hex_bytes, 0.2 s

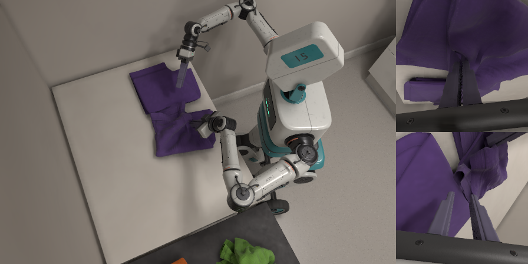R -8 1339 939, -21 71 -68, -21 -71 -68, 28. L 61 1396 764, -48 77 43, -67 0 -75, 3. Base. Camera 2243, 5 89 46, 100 -6 0

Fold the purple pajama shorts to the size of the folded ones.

800800800800800800C71842813812800800800FC4800800800
